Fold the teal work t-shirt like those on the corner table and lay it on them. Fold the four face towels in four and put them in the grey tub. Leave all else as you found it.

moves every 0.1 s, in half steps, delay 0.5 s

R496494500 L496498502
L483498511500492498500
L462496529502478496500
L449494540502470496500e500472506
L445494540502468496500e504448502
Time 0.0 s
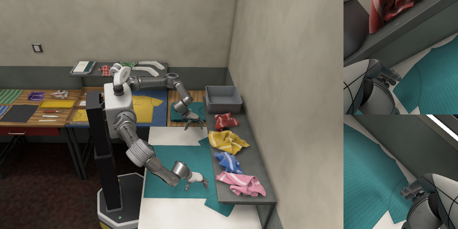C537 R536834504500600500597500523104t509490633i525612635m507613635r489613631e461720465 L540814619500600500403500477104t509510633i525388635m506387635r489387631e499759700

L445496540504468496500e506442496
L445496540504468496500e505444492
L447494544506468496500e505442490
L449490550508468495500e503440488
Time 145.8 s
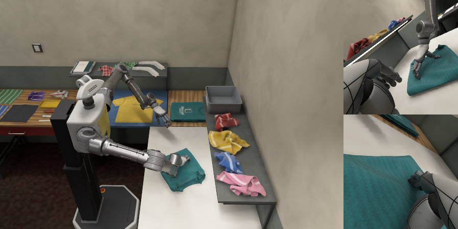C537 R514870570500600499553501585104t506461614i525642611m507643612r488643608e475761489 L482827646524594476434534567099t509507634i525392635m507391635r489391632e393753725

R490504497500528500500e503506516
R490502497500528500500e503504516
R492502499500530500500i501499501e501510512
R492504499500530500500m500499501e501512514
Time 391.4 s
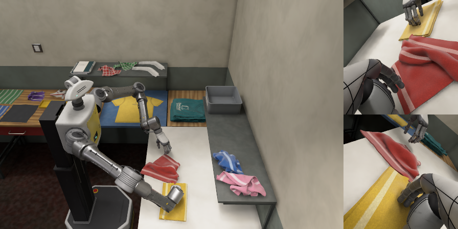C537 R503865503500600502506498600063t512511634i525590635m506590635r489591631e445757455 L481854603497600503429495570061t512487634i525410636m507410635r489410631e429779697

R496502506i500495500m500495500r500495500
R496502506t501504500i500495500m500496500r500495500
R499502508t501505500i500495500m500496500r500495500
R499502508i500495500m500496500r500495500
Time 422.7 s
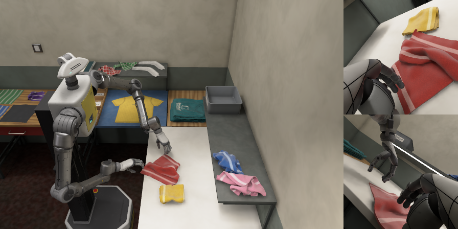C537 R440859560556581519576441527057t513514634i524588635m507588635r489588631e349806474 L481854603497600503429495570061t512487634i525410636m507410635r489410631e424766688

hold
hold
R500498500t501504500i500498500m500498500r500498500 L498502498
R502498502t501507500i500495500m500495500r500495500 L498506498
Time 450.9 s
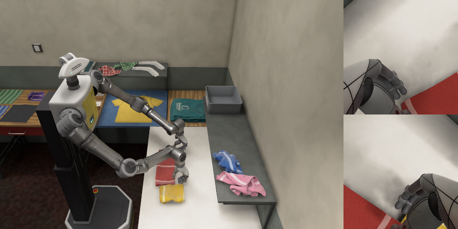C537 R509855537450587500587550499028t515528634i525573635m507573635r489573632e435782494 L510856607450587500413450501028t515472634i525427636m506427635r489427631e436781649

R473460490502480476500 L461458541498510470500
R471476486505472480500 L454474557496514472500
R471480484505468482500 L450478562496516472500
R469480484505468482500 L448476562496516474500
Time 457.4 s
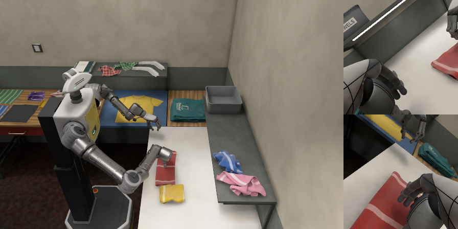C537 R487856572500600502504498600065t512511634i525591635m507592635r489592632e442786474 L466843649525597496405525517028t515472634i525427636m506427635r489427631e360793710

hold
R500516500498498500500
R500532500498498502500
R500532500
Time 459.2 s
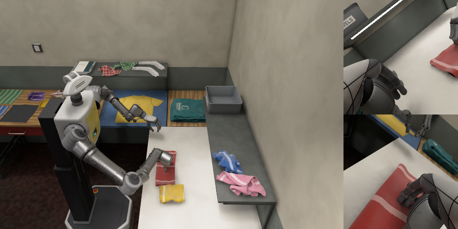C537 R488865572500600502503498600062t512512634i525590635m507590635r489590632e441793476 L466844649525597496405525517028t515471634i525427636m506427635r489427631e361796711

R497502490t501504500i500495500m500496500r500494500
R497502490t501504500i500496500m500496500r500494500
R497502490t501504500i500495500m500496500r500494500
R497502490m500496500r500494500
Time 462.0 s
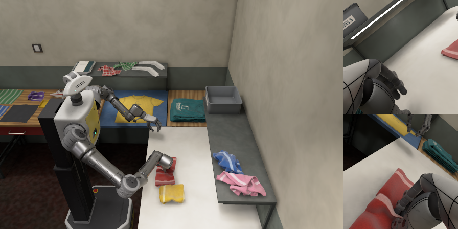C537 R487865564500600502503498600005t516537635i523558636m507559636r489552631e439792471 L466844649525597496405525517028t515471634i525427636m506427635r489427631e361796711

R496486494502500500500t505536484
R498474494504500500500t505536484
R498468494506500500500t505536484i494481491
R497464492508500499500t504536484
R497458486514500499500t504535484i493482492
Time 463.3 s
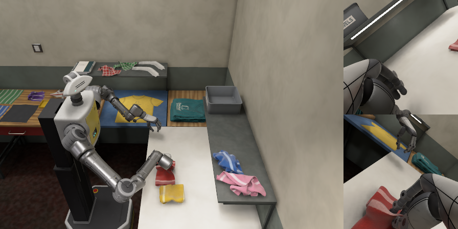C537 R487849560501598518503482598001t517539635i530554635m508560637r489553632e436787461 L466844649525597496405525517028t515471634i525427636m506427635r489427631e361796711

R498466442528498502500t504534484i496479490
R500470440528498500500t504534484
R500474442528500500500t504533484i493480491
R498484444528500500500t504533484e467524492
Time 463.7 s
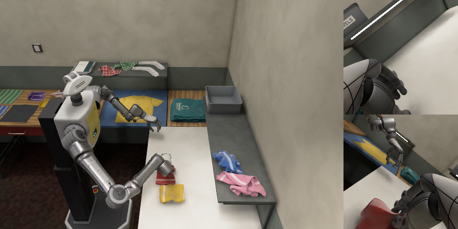C537 R487838552502593537503463593002t517541635i526558636m507561637r489553632e428787451 L466844649525597496405525517028t515472634i525427636m506427635r489427631e361796711

R498492446526500500500t504533485
R498494448524500500500t504533485i495478490
R499496458520498501500t504533485
R498498478t504533485
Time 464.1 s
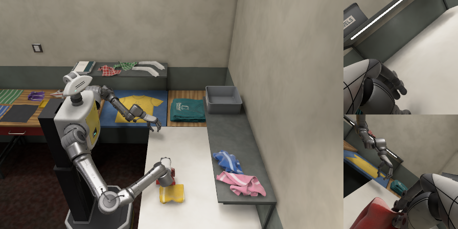C537 R487830541502583555502445583001t517542634i528557636m506561637r489552632e418790444 L466844649525597496405525517028t515471634i525427636m506427635r489427631e361796711

R498500494t504532484
R498500500500500502500t504532484
Rt504532484
Rt504532484
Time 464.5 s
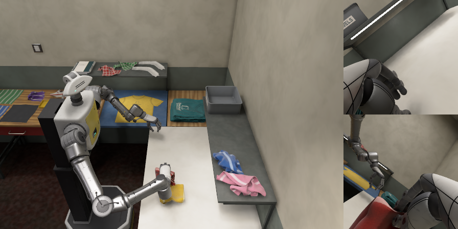C537 R487828530503572570502430572001t517542634i527559637m506561638r489552632e411795442 L466844649525597496405525517028t515471634i525427636m506427635r489427631e361796711

Rt504532484
Rt504532484
Rt504533484
Rt504533484
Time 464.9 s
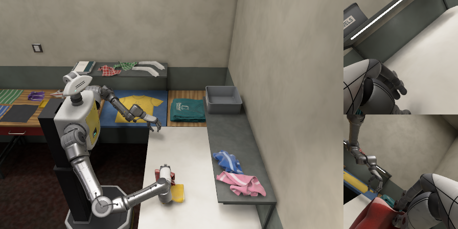C537 R487828528502570572502428570001t517543634i528558637m506561638r489552632e410797443 L466844649525597496405525517028t515472634i525427636m506427635r489427631e361796711

Rt504532484
Rt504532484
Rt504533484
Rt504533484
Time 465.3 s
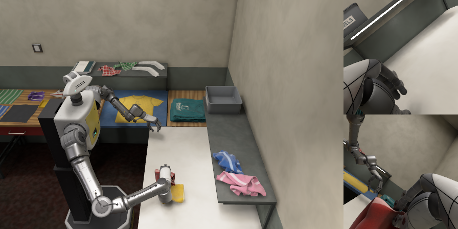C537 R487828528502570572502428570001t517542634i528558637m507561638r489552632e410797443 L466844649525597496405525517028t515471634i525427636m506427635r489427631e361796711

Rt504532484
Rt504532484
Rt504532484
R499500486502500500500t504533484
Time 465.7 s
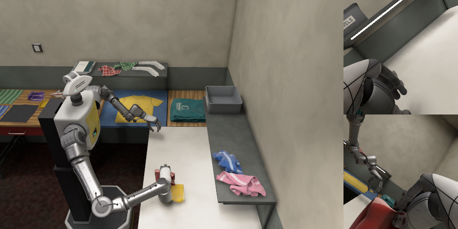C537 R487828528502570572502428570001t517542634i528558637m507561638r489552632e410797443 L466844649525597496405525517028t515471634i525427636m506427635r489427631e361796711

R499504462504500500500t504532484
R498506444506500500500t504532484
R500506438508500499500t504532484e494500494
R500512442508498499500t504532484e500500498
R500522448t504532484
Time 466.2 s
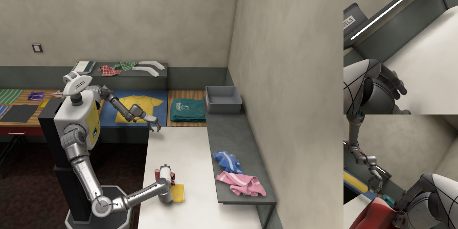C537 R487828528502570572502428570001t517542634i528558637m507561638r489552632e410797443 L466844649525597496405525517028t515471634i525427636m506427635r489427631e361796711

R501528454502500500500t504532485
R501528454502500500500t504532485
R501528458t504532484
R500530468t504532484
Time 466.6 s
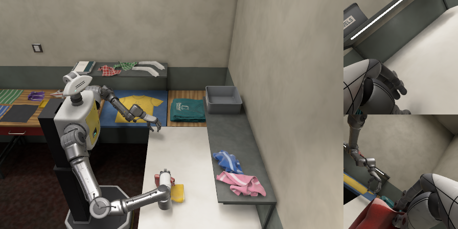C537 R487829518502567574502426567001t517543634i528558637m507561638r489552632e407797442 L466844649525597496405525517028t515471634i525427636m506427635r489427631e361796711

R500532474498500500500t504532484
R500534474496500500500t504532485
R500532478t504532485
R499528486496500498500t504532484
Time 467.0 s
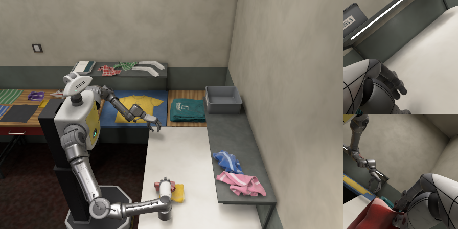C537 R487835507502565576502424565001t517543634i528558637m507561638r489552632e407799442 L466844649525597496405525517028t515471634i525427636m506427635r489427631e361796711

R499526490t504532484e515498511
R499526492t504532484
R500520494498500500500t504532485
Rt504532485
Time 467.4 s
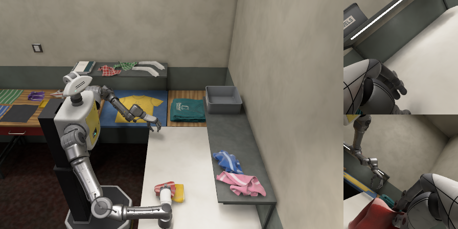C537 R488842500502565576502424565001t517543634i528558637m507561638r489552632e409800445 L466844649525597496405525517028t515471634i525427636m506427635r489427631e361796711

Rt504532484
Rt504532484
Rt504532484
Rt504532485
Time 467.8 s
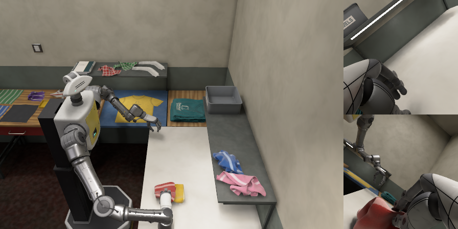C537 R488848498503566575502425566001t517543634i528558637m507561638r489552631e411801447 L466844649525597496405525517028t515471634i525427636m506427635r489427631e361796711

Rt504532485
Rt504532484
R498498502t504532484
Rt504532484
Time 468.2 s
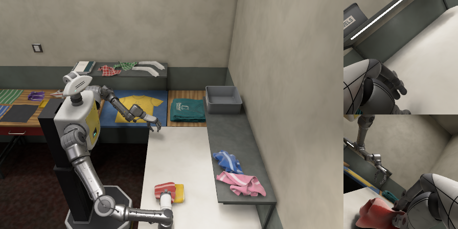C537 R488850497502567574502426567001t517543634i528558637m507561638r489552631e412801448 L466844649525597496405525517028t515471634i525427636m506427635r489427631e361796711

Rt504532485
Rt504532485
Rt504532485i493479491
R498502496t502520491i495489495m500493495r499506501
R498508494t498496499i498507499m500508498r500515501
R500508494t496479500i499518499m500513498r500525500
R498504496t496477500i499520498m500517498
R498500496t497482500i499516499m500513499r500509499
R498500494t499494500i500506500m500507500r500506499
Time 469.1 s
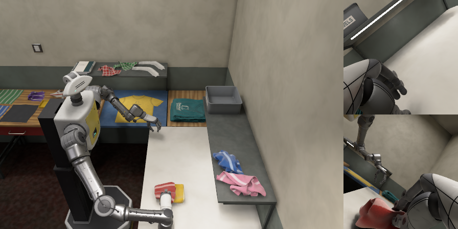C537 R488850497502567574502426567001t517543634i527558637m506561638r489552631e412801448 L466844649525597496405525517028t515471634i525427636m506427635r489427631e361796711

R497500492t500500501
R499500490t500502500m500500501r500503500
R499498484i500499500
R499496480498498500500m500499500
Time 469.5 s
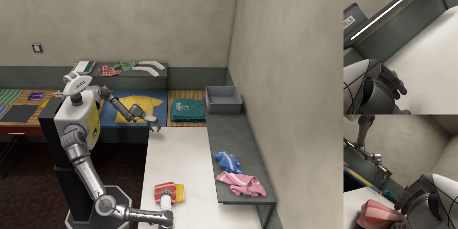C537 R488852496502567574502426567033t514526634i525575636m507574635r489576632e413801449 L466844649525597496405525517028t515471634i525427636m506427635r489427631e361796711

R498496472494500500500
R498494466492500501500
R497490460490500501500
R499484458486500499500
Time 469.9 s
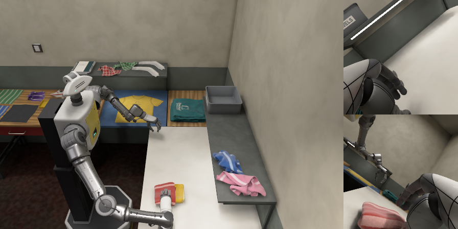C537 R488852494503567574502426567045t514520634i525581636m507581635r489581631e413801449 L466844649525597496405525517028t515471634i525427636m506427635r489427631e361796711

R499476460482500499500
R499466464478500500500e491460463
R502452474472500502500
R503440490470500500500
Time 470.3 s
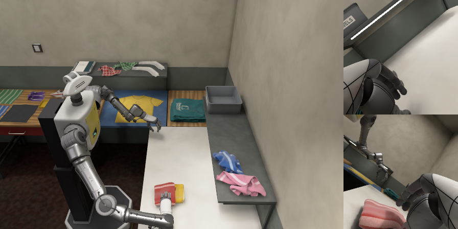C537 R488852489502569572502428569043t514521634i525581636m507581635r489581631e414799447 L466844649525597496405525517028t515471634i525427636m506427635r489427631e361796711

R503434514466500500500
R500436530466500500500
R500458524480500499500
hold
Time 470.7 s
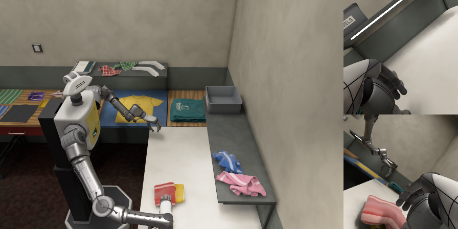C537 R488847479502578562502438578043t514521634i525581636m507581635r489581631e412793441 L466844649525597496405525517028t515471634i525427636m506427635r489427631e361796711

hold
hold
R500506522492500501500t500498500i500502500m500502500r500502500
R501512544482500499500t499495500i500505500m500505500r500505500e514490503
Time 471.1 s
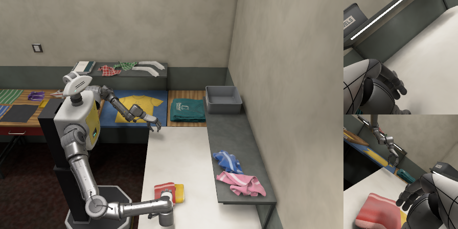C537 R489835480501591541503459591043t514521634i525581636m507581635r489581631e408781432 L466844649525597496405525517028t515471634i525427636m506427635r489427631e361796711

R504514552476500500500t499492500i500508500m500509500r500508500
R504514550476502500500t498490500i500510500m500510500r500510500
R504514550478502500500t499492500i500508500m500508500r500508500
R503514548478500500500t499495500
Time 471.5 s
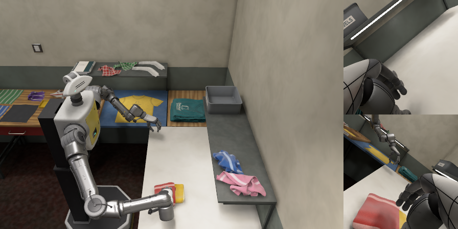C537 R489834481501592539503461592043t514521634i525581636m507581635r489581631e408780431 L467844649525597496405525517028t515471634i525427636m506427635r489427631e361796711

R501518546482500499500
R499520546486500499500
R499522546488500499500
R499520546488500499500
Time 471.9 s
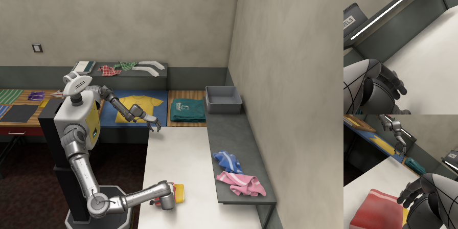C537 R490837490500597524503476597060t512513634i525589636m507590635r489590631e411778432 L466844649525597496405525517028t515471634i525427636m506427635r489427631e361796711

R501520546488500499500
R501522542490500499500
R498530532494500498500
R497536518
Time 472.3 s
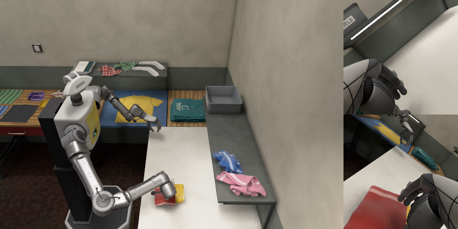C537 R491842500500600510504490599069t512508634i525593636m507594635r489594631e416778436 L466844649525597496405525517028t515471634i525427636m506427635r489427631e361796711

R496524506498500500500
R498508502
hold
hold
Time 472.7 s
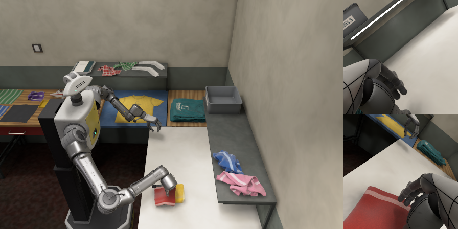C537 R492847509500600501504499600069t512508634i525594636m507594635r489594631e421781440 L466844649525597496405525517028t515471634i525427636m506427635r489427631e361796711

R498510498e502500502
R496522498
R498524498
R498520500
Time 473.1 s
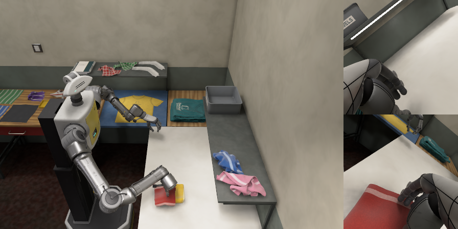C537 R492852512499600499504501600069t512508634i525594636m507594635r489594631e422784443 L466844649525597496405525517028t515471634i525427636m506427635r489427631e361796711

R498516500
R498514500
hold
hold
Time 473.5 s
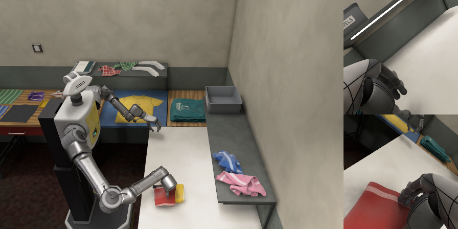C537 R492855512499600499503501600069t512508634i525594636m507594635r489594631e422785443 L466844649525597496405525517028t515471634i525427636m506427635r489427631e361796711

hold
Rt500499500
R496504502500506500500
R495502508500514500500i501501500
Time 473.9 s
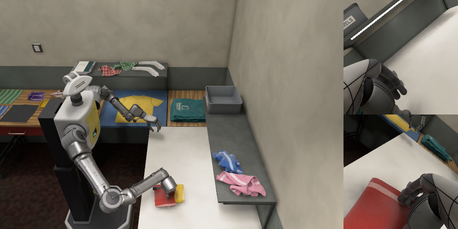C537 R492858512499600499504501600068t512509634i525593636m507593635r489594631e422786444 L466844649525597496405525517028t515471634i525427636m506427635r489427631e361796711

R493502513500520500500
R489504513500522500500m500502501
R487504513500524500500
R487502515500524500500
R485502515500522500500m499503500
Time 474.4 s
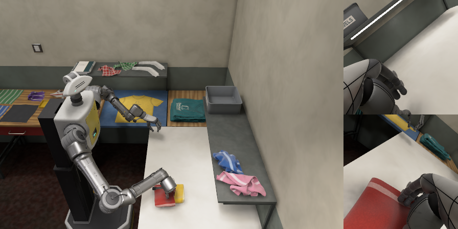C537 R492858512500600499507501600069t512508634i525593636m507593635r489594631e421787444 L466844649525597496405525517028t515471634i525427636m506427635r489427631e361796711

R485502513500522500500
R485504513500524500500m500503500r499501500
R483504513500524500500i500501499
R481502513500522500500
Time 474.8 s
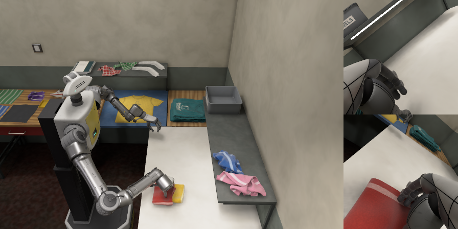C537 R491858515500600499523501597069t512508634i525593636m507593636r489594631e418788442 L466844649525597496405525517028t515471634i525427636m506427635r489427631e361796711

R483502515500522500500t500501500
R481504515500524500500
R481504513500524500500i499500501r501500501
R485502511500518500500
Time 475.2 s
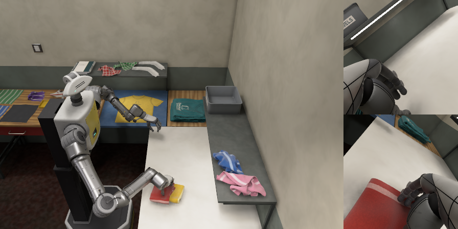C537 R488858518500600499540501592069t512508634i525594635m506593635r488595631e414791441 L466844649525597496405525517028t515471634i525427636m506427635r489427631e361796711

Rr501499500
hold
R496504500m501501500r500499500
Ri501499500r500499500
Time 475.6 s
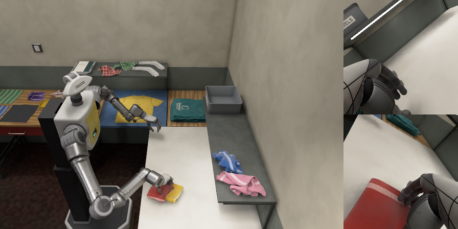C537 R485858521500600499555500584070t512508634i525595635m506594635r488595631e409796441 L466844649525597496405525517028t515471634i525427636m506427635r489427631e361796711

R492502503500506502500
R484502507500514502500
R481504511500520500500
R479504514500524500500
R479502514500524500500t500499500
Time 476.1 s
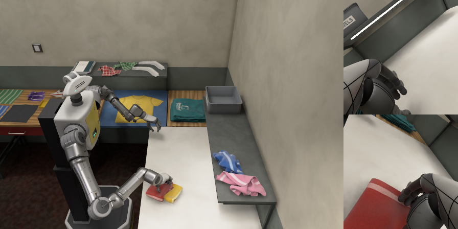C537 R484858522500600499559500581069t512508634i524594636m506594635r489595631e406799442 L466844649525597496405525517028t515471634i525427636m506427635r489427631e361796711

R477504514500522500500
R479504514500522502500m500500501
R479502514500524502500
R477502514500524500500r499499500
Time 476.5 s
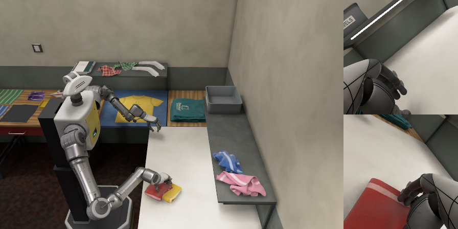C537 R482858524500600500566500575069t512508634i525594636m507594635r489594631e403803444 L466844649525597496405525517028t515471634i525427636m506427635r489427631e361796711

R475502514500522500500
R475504514498522500500i499499500
R477504514498524500500
R477504514500524502500
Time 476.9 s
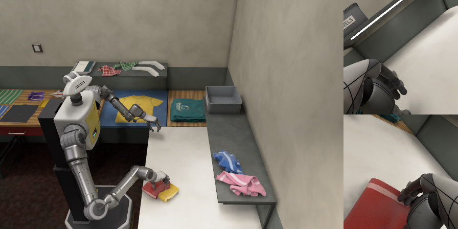C537 R478858527500600500578500563069t512508634i525594636m507594635r489594631e398810447 L466844649525597496405525517028t515471634i525427636m506427635r489427631e361796711

R477502514500524502500i500499500
R475502512500522500500m500500499
R475504512500522500500r501500500
R475504514500524502500
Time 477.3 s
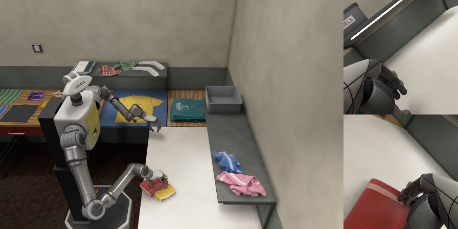C537 R474858530500600500587500549070t512508634i525594636m507594636r488594631e392817453 L466844649525597496405525517028t515471634i525427636m506427635r489427631e361796711

R475502514498524502500t500500501
R473502514498524500500i501499500
R473502512500522500500m500499501
R473504512500522502500t500499500m500500501r500499500e482518533
